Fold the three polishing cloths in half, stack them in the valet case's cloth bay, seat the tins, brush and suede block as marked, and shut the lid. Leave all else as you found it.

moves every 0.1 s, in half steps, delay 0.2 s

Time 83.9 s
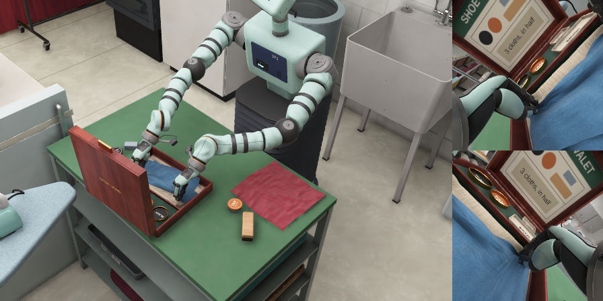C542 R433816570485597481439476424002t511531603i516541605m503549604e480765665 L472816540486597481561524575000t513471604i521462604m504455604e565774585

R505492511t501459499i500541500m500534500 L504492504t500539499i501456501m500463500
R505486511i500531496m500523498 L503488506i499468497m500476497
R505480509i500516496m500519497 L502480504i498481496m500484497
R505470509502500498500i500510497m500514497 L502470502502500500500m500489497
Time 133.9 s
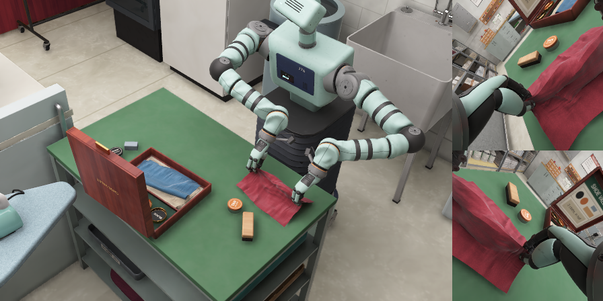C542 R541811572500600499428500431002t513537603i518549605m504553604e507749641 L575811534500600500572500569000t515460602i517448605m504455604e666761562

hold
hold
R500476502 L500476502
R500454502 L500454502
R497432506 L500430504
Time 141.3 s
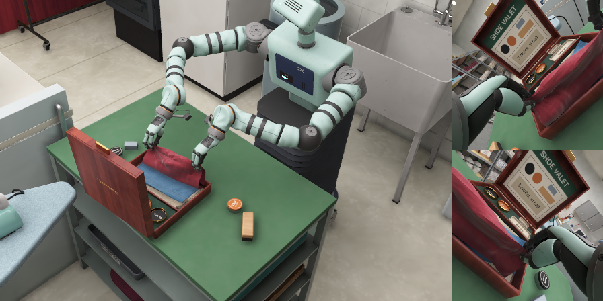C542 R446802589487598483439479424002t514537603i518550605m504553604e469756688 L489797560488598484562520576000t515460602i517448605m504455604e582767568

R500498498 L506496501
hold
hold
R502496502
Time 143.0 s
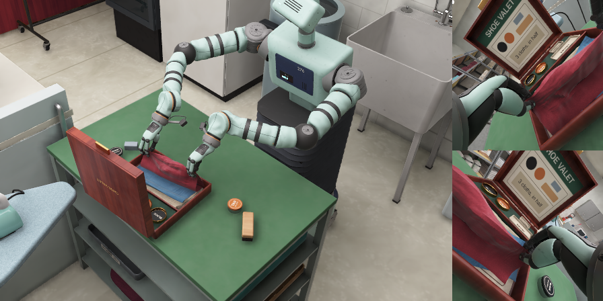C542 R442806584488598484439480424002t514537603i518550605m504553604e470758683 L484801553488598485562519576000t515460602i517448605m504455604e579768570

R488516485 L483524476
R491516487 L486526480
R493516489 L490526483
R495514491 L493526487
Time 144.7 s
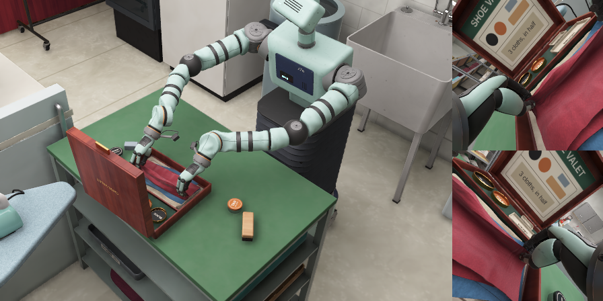C542 R434814575484597480439475425002t514537603i518550605m504553604e477765672 L476814544484597481561525575000t515460602i517448605m504455604e572770577

hold
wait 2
R502496500t500505499i499493498m500501501 Lt499496499i500506499m500500499
Rt499485504i499511502m500515503 L502496500t498518505i500489503m500482504
R500494500t499461503i500532501m500531502 L502496498t498542504i500470501m500467504
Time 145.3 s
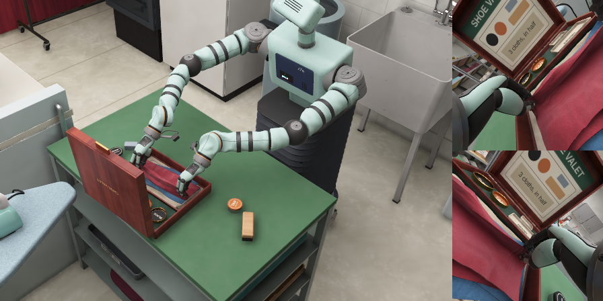C542 R434814575484597479439474425002t514537603i518550605m504553604e477765672 L476814543484597481561525575000t515460602i517448605m504455604e572770577

R500494500t500455500i500538499m500533500 L502494498t498549500i500464498m500459500
R502488500i500527496 L502488498
R502480500 L502482498
R504468500502500498500 L502470500
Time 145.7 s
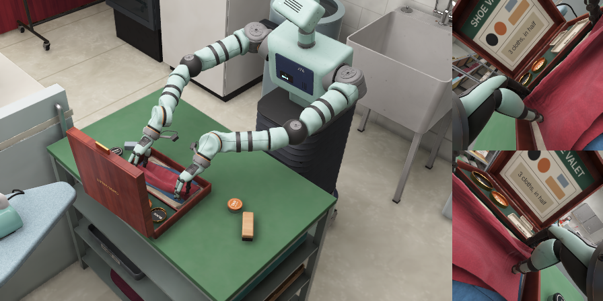C542 R434814574484597480439474425071t513500606i518583606m503584607e477765671 L475813543484597481561525575069t513500606i518417606m503419608e571769578

R506456503 L504458502502500498500
R511450511507500495500 L511450509507500495500
R520450520509500493500e491466507 L516448518509500493500
R521456525509500493500 L520456520509500493500
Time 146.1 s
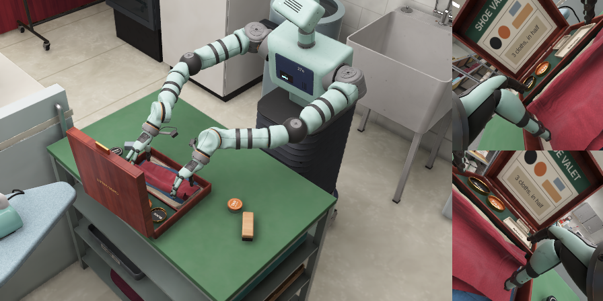C542 R434807574485597481439476424081t513490603i518586605m503590606e476760672 L475807543486597482561523576081t513511603i518412605m503411605e571766577

R520466520507500493500 L518468518507500493500
R513480511504500496500 L511480511504500496500
hold
L504496502
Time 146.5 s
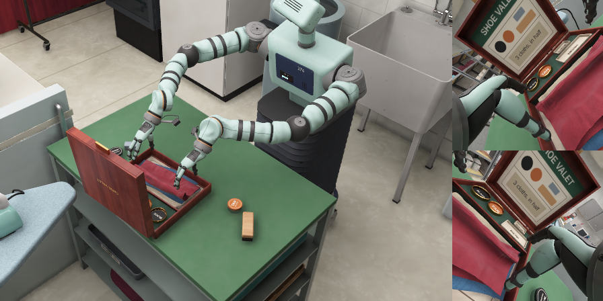C542 R437799578490599486438483423081t513490603i518586605m503590606e474755675 L478799546490599487562516577081t513511603i518412605m503411605e573763575

R504496502
hold
R504496502
hold
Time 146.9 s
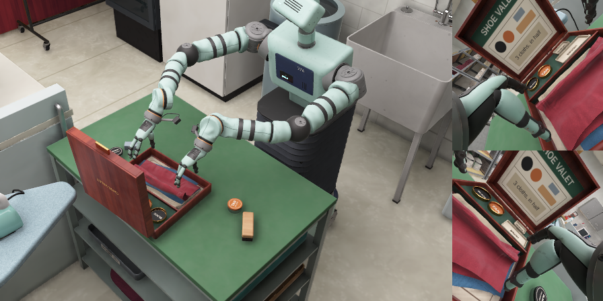C542 R438799579490599487438484423081t513490603i518586605m503590606e474755675 L479799547490599488562515577081t513511603i518412605m503411605e573763575

hold
R517510510504500496500t500509501i500496500m500494500 L510510515504500496500t500490502i500506501m500505500
R528522519509500493500t500515501i500490500m500489500 L515524530509500493500t500484502i500511501m500511500
R528532519509500493500m500489500 L515530530509500493500t500486501i500510500m500512500e498510504
R523538515509500493500t499504500i500494499m500490500 L513534524507500493500t500497500i500506499m500511500
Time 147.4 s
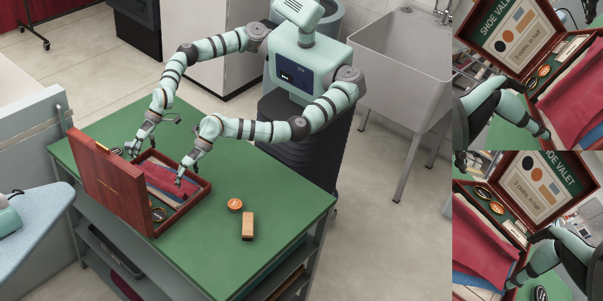C542 R440801580492599490438487423077t513495604i518582606m503586606e473755676 L480801549492599491562512577078t513506604i518417606m503413605e573765575

R512538503t499502500i500500499m500495500 L507532511504500496500t500499499i500500499m500505500
R499532494t500503500m500501500 L500528500i500498500m500499500
R491520487t500508500i500498500m500501500 L493520487t500494500i500502500m500500499
R486508482t500501500i500498500m500498500 L488510483t500498500i500501500m500502500
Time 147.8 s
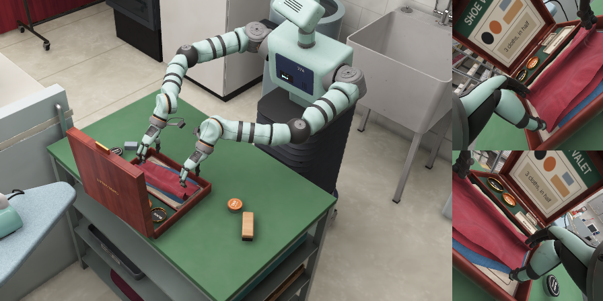C542 R443808582496600494437493422060t513503605i518575606m504575606e473758676 L481807553496600495563507578060t513497605i517425606m503425605e573766575

R486504480t500503500i500497500 L486506480t500496500m500502500
R490506483t500497500i500499500 L488508483t500491500i500505500m500504500
R490508485 L490510485500500500500t500501500i500501500m500501500
R489506487 L491508487
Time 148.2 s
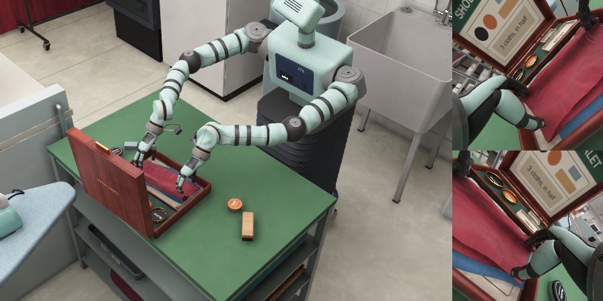C542 R440812578496600495437493422054t513508605i518573605m504575606e477761670 L478812549496600495563506578055t513494605i517425606m503426605e569766579

R495492491 L497494492m500499500
R500474498 L502478496t500503500
R506458505 L510458503498500502500
R510446515498500504500 L519446512
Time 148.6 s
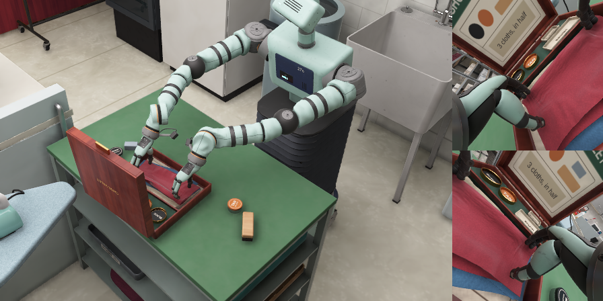C542 R437814575496600494437493422056t512506605i518573605m504574606e481762664 L475813546496600496563506578054t513494605i517426606m504427605e564764586

R519438530495500506500e466468549 L530440521496500504500
R526438541493500505500 L537438528493500507500
R524448539494500503500 L535448526493500505500
R517464528496500502500 L526462519496500504500e521492478
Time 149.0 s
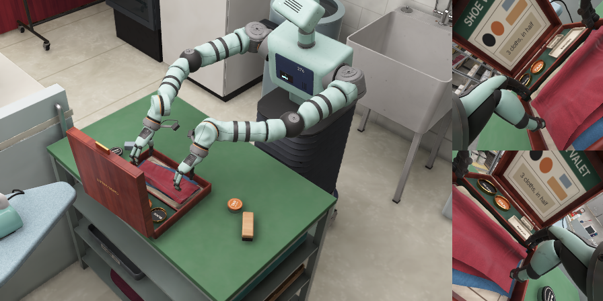C542 R438803578494600492438490423056t512505605i518573605m504574606e476756671 L477803548495600493563509577056t513495605i517426606m503427605e570763578

R508480515 L515482512
L506494505
R504496500500500500500
R504496500
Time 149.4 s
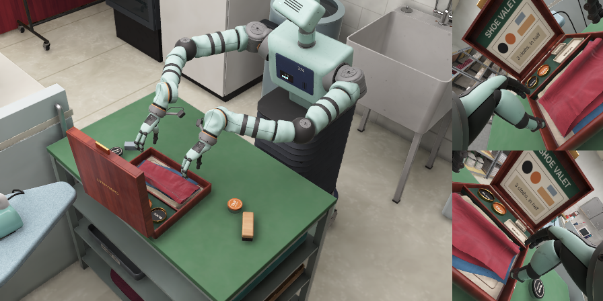C542 R442795584491599489438486423056t512505605i518573605m504574606e471752680 L483795552491599489562514577056t513495605i517426606m503427605e576762571

hold
hold
R512492515t500494500i500506500m500506500 L524490505t500506500i500494500m500493500
R522488533502502498500t500488500i500512500m500511500 L545486507502500498500t500512500i500488500m500488500
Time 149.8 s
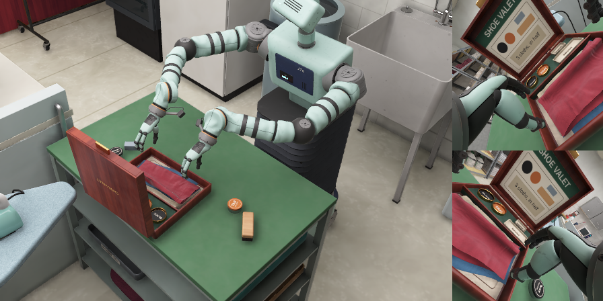C542 R441795584491599489438486423056t512505605i518573605m504574606e471752681 L482795552492599490562513577056t513495605i517426606m503427605e576762571

R535482548t500485499i500514499m500514500 L567482512504502498500t500514498i500486498m500485500
R543478561502502496500i500509498 L585478516502504496500t500510498
R549474570504502496500i500504499 L596476519502504496500i500497499
R550474572504502496500 L600476519504502496500e575492460
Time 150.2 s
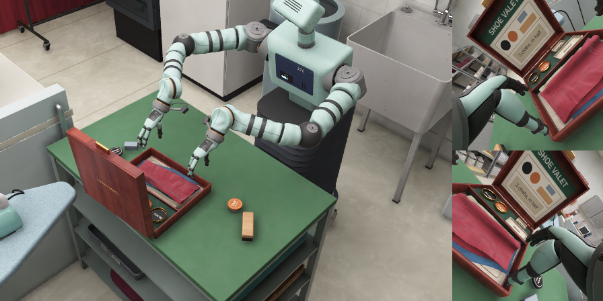C542 R446794590492599490437487423078t512494605i518585605m504584606e469750687 L491793553492599491563512577079t513506605i518414605m503415605e584764566

R550476572504504496500 L601476517507502495500
R550476574505504494500 L601476517505502494500
R550476574507502495500e502466555 L601476517505502494500
R550474574506502497500 L603474518505504494500
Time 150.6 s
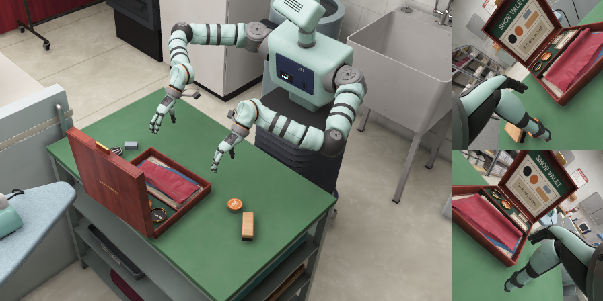C542 R458788608494600492435490425081t512490603i518589604m504589606e467743705 L515788557494600493565509575081t513511603i518411604m503410605e605762555

R550474574504502496500 L603474518505504494500
R550476574505504494500 L603476518507502495500
R550474574507504495500 L601476517507502495500
R550474572507502495500 L599474517505502494500
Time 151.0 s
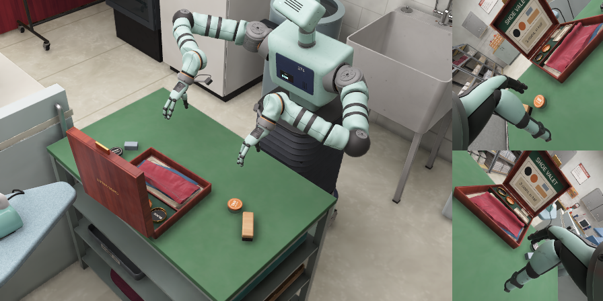C542 R467784622496600495433493426081t512489603i518589604m504589606e468738715 L534784561496600495567506574081t513511603i518411604m503410605e620757552

R547476568504502496500 L593476516505502494500
R541480563504502496500 L585478516505502494500
R531484548504502496500 L565484513
R521488531 L543488509502502498500
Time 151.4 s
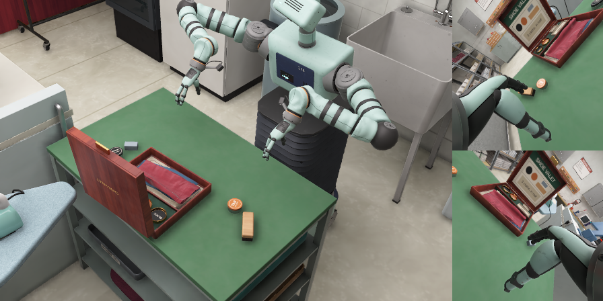C542 R478779638498600498432497427081t512489603i518589604m504589606e471732728 L556779564498600499568502573081t513511603i518411604m503410605e640749552

R510492515 L522494504502502498500
hold
L502498500
hold
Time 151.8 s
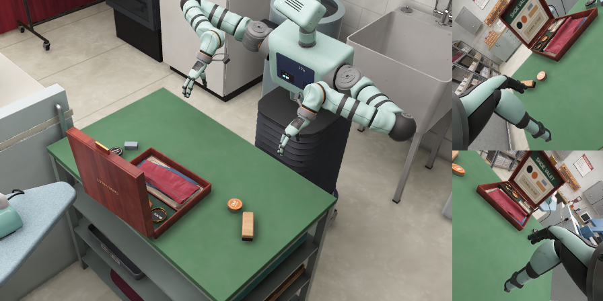C542 R483777645499600499431499428081t512489603i518589604m504589606e474730733 L566777566500600500569500572081t513511603i518411604m503410605e651744556

hold
R502498502 L502498502
R500512502500500498500e494520495 L500510500e496508498
R500530500e489544493 L500530500502500498500e496512496
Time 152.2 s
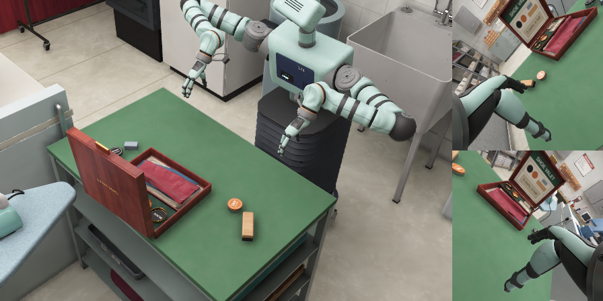C542 R482777645500600500431500428081t512489603i518589604m504589606e474730733 L566777566500600500569499572081t513511603i518411604m503410605e652743556

R498544498e485562488 L498544500e497522494
R498548498502500500500e485566490 L498546498e497530494
R502542502e487560492 L502540500e499532494
R506528505e490556497 L506528505e499532494
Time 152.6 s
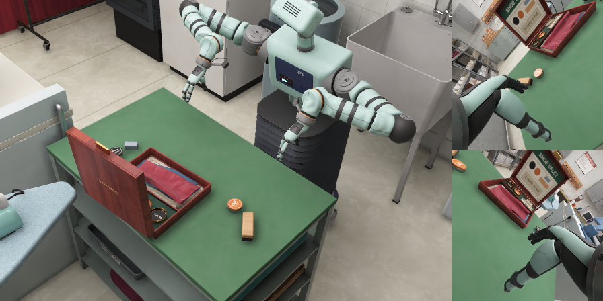C542 R482785645501600500431501428081t512489603i518589604m504589606e471741732 L566785566501600502569498572081t513511603i518411604m503410605e651748555

R506508505498500502500e492542497 L505508507498500502500e498522496
R504494504e496520498 L504494504
R504492504
L504496502
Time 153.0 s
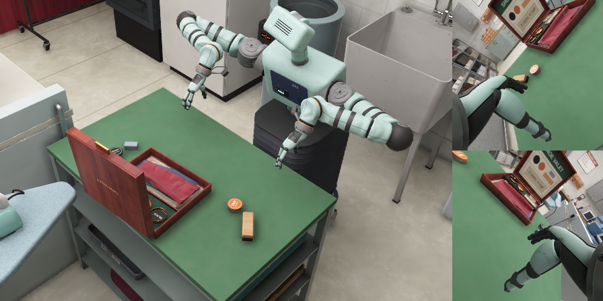C542 R482791645500600500431500428081t512489603i518589604m504589606e470750732 L566791566501600501569499572081t513511603i518411604m503410605e651752554

hold
hold
B501500504
B503500515
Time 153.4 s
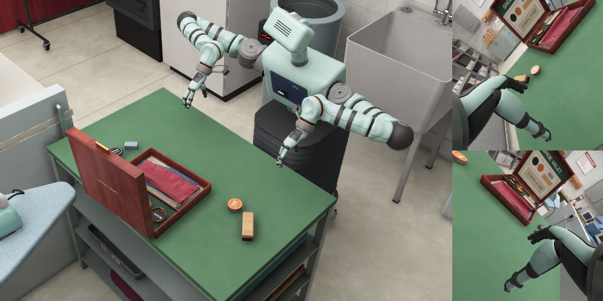C542 R483790645500600500431500428081t512489603i518589604m504589606e470750732 L566790566500600500569499572081t513511603i518411604m503410605e652752554

B506500530
B509501545
B511501557
B512501564
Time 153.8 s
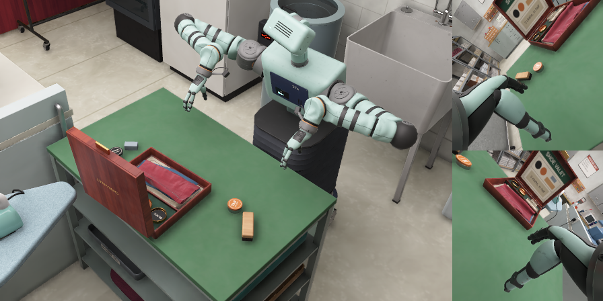C542 R484790639500600500434500424081t512489603i518589604m504589606e467750724 L571790564501600500566499575081t513511603i518411604m503410605e657752556

B513501567
B513501566
B512501562
B510501552
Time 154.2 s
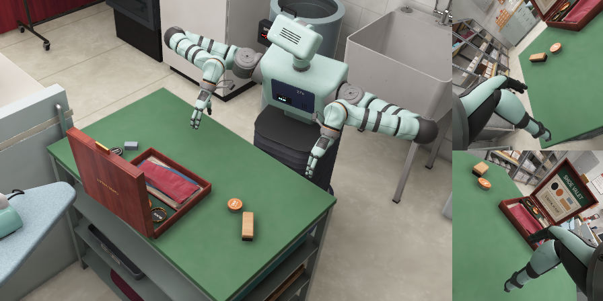C542 R491790613500600500450500413081t512489603i518589604m504589606e459750694 L591790556501600501550499586081t513511603i518411604m503410605e677752565

B507501539
B504501525
hold
hold
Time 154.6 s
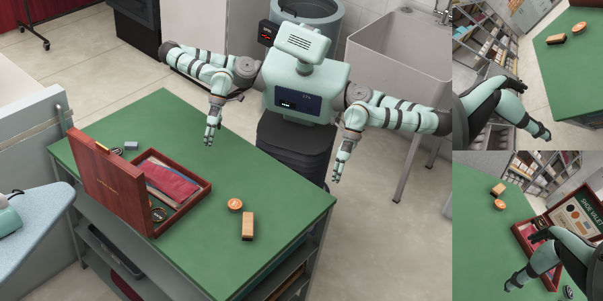C542 R503790591500600500466500406081t512489603i518589604m504589606e457750665 L611790552500600501535499594081t513511603i518411604m503410605e695752576

hold
hold
hold
hold
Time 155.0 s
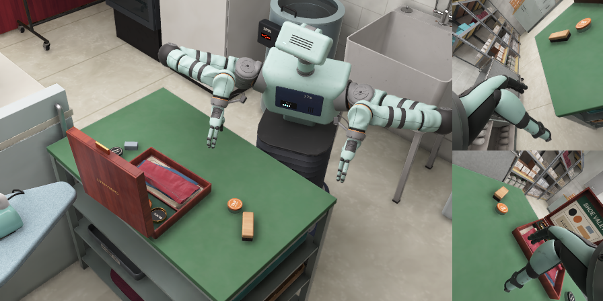C542 R503790591500600500466500406081t512489603i518589604m504589606e457750665 L612790553500600501534499594081t513511603i518411604m503410605e695752576

hold
hold
R506500485500504500500t500507501i500497501m500497499
R514506461500508500500i500495501m500496499
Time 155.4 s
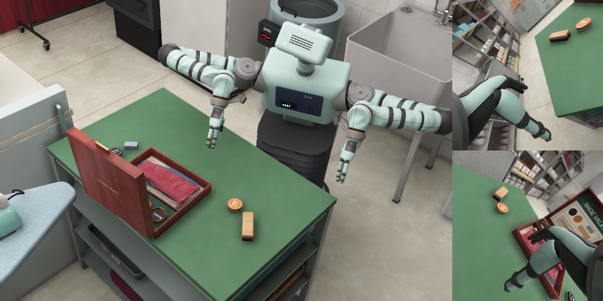C542 R503790591500600500466500406081t512489603i518589604m504589606e457750665 L612790552500600501534499594081t513511603i518411604m503410605e695752576

R521510440500514500500t500505501m500496500
R525514424500518500500t500504501m500499501
R530514413498520502500t500500501i500498500m500497500
R532514409498520502500i500499500
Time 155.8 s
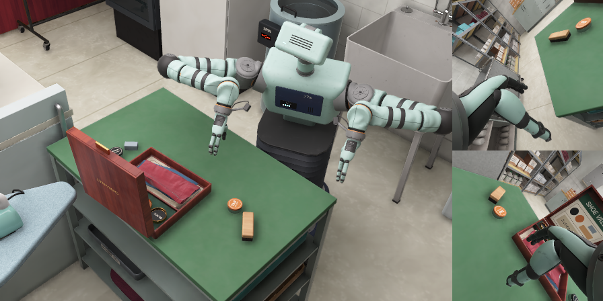C542 R506793580501600501459501409076t512496604i518584605m504585605e457754651 L612790552500600501534499594081t513511603i518411604m503410605e695752576

R532516409498520500500
R530516409498520500500
R531516407498522502500
R530518409498522502500
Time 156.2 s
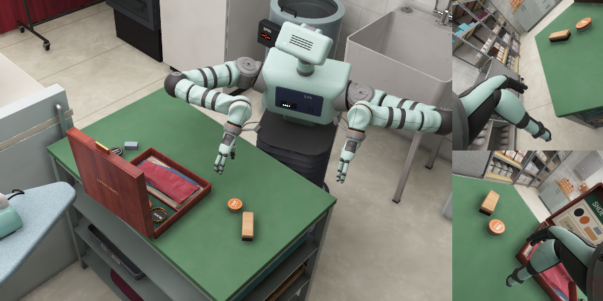C542 R513797559501600501445501416074t513496605i518583605m504583605e465758627 L612790552500600501534499594081t513511603i518411604m503410605e695752576

R527526419496520500500
R522532432496516500500
R513532459498510500500
R506528483
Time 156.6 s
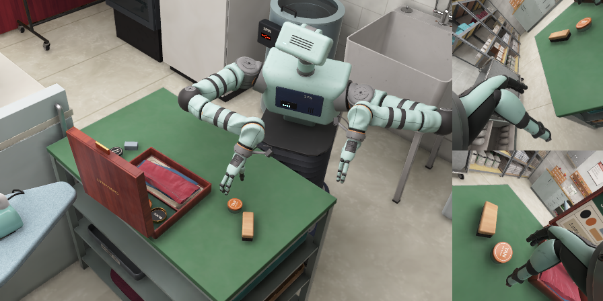C542 R520803538500600501432501427074t513496605i518583605m504583605e482762607 L612790552500600501534499594081t513511603i518411604m503410605e695752576

R500516496t500500499
hold
hold
R500498502
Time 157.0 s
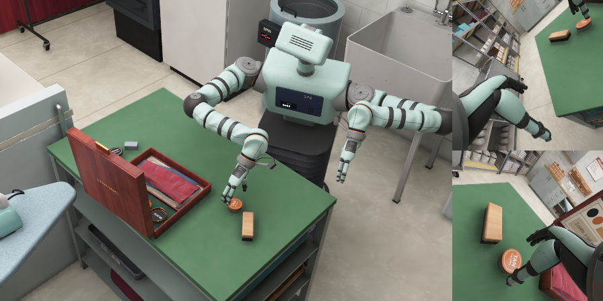C542 R521808536500600500430500428074t513496605i518583605m504583605e484765605 L612790552500600501534499594081t513511603i518411604m503410605e695752576

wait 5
R498496504
hold
hold
hold
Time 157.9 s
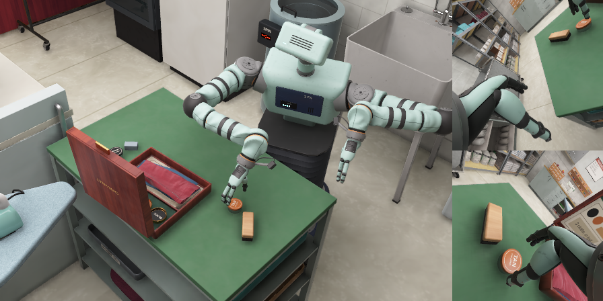C542 R521808536500600500430500428074t513496604i518583605m504583605e484765606 L612790552500600501534499594081t513511603i518411604m503410605e695752576

R498512502t500505500i500495500m500495500
R498528502
R498534502i500499500m500499500
R498534502t500509500i500496500m500497500
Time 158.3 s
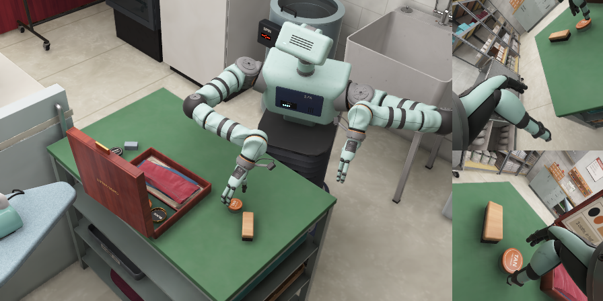C542 R521811536500600500430500428067t513500604i518579605m504579605e483767606 L612790552500600501534499594081t513511603i518411604m503410605e695752576

R498530502t500501500i500499500m500499500
R500524502t500499500
R500512504
hold
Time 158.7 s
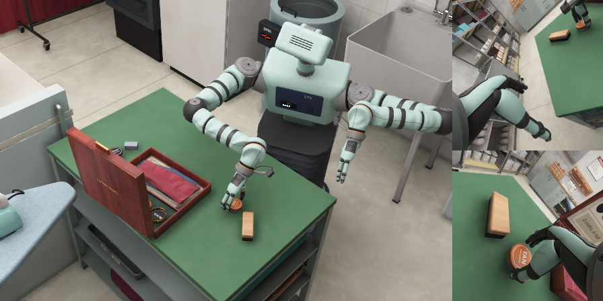C542 R520818535500600500431500428061t513504604i518577605m504577605e484771606 L612790552500600501534499594081t513511603i518411604m503410605e695752576

R500496502
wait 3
Rt500506500i500496500m500495500
hold
Rt500506500i500496500m500495500
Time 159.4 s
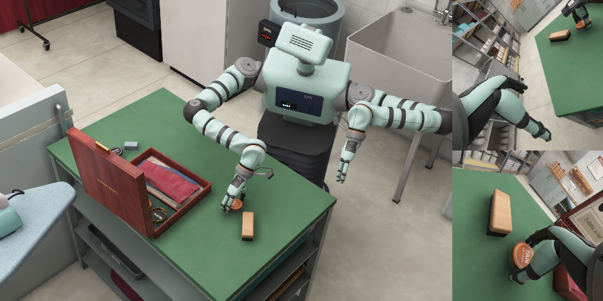C542 R520819535500600500430500428061t513503604i518576605m504576605e484772606 L612790552500600501534499594081t513511603i518411604m503410605e695752576

Rt500505500i500496500m500495500
Rt500505500i500496500m500495500
Rt500505500i500496500m500495500
Rt500499500i500496500m499500500
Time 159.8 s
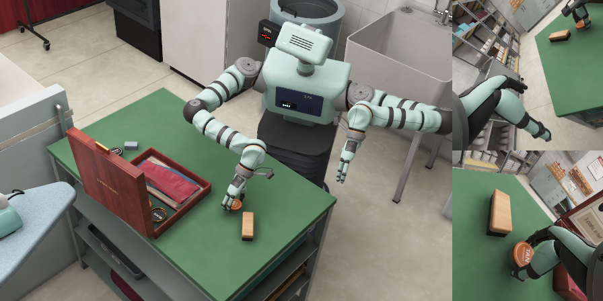C542 R521819535500600500430500428050t513509604i517572605m504571605e484772606 L612790552500600501534499594081t513511603i518411604m503410605e695752576

Rt500504500i500498500m500499500
Rt500511499i500495499m500497499
Rt501518498i500491499m500495499
Rt501517498i500490499m500495499
Rt501518497i500489499m500493499
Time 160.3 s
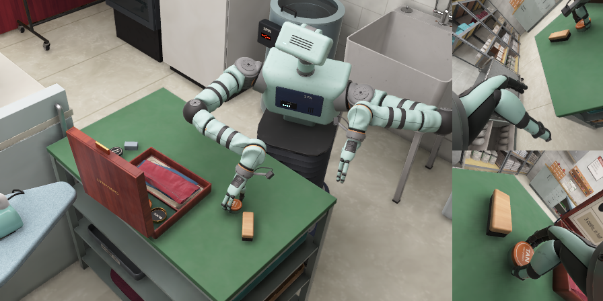C542 R520819535500600500430500428047t513510604i518570605m503569605e484772606 L612790552500600501534499594081t513511603i518411604m503410605e695752576

hold
hold
R500478502
R498456502
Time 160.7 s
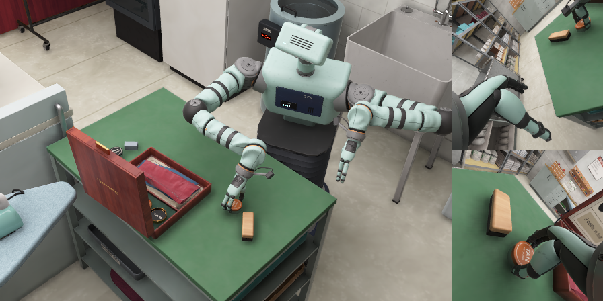C542 R520819535500600500430500428045t513511604i518570605m503569605e484772606 L612790552500600501534499594081t513511603i518411604m503410605e695752576

R490436503
R478426502
R452434501500498500500
R426452498500496500500
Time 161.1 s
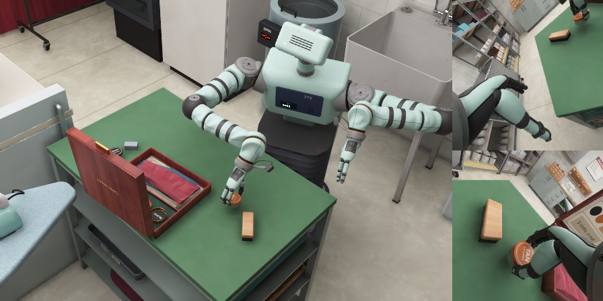C542 R518807535500600500431500428045t513511604i518570605m503569605e482765607 L612790552500600501534499594081t513511603i518411604m503410605e695752576

R408474496
R400490495500498500500
R398496495498496500500
R400498497
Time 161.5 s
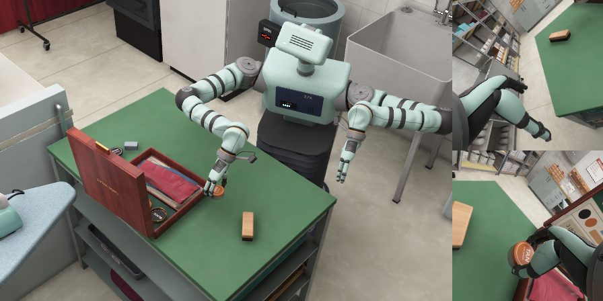C542 R502801534500600500432500427045t513511604i518570605m503569605e476763612 L612790552500600501534499594081t513511603i518411604m503410605e695752576

R400496497500498502500
R400496495500496502500
R398496495
R398498495500498500500
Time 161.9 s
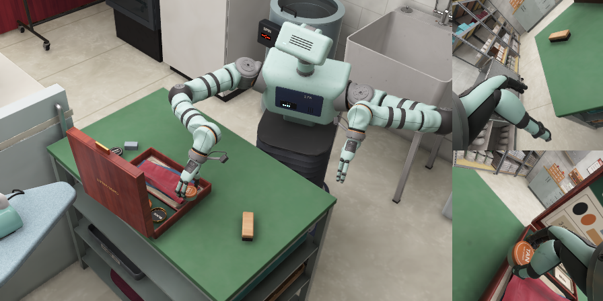C542 R476800532500600500434500425045t513511604i518570605m503569605e469766621 L612790552500600501534499594081t513511603i518411604m503410605e695752576

R400498495498496500500
R402500495498496502500
R412508496
R428516498500498502500
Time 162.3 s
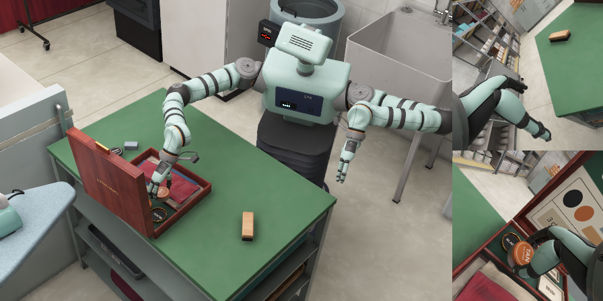C542 R456801531501600500436500423045t513512604i518570605m503569605e467767623 L612790552500600501534499594081t513511603i518411604m503410605e695752576

R458524499
R482526500
R496516502
hold
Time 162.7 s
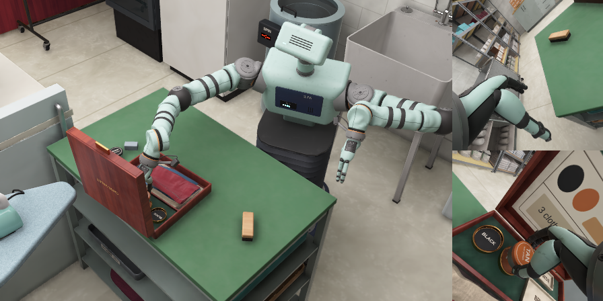C542 R442806530500600500437500422045t513512604i518570605m503569605e468770622 L612790552500600501534499594081t513511603i518411604m503410605e695752576

hold
hold
hold
hold
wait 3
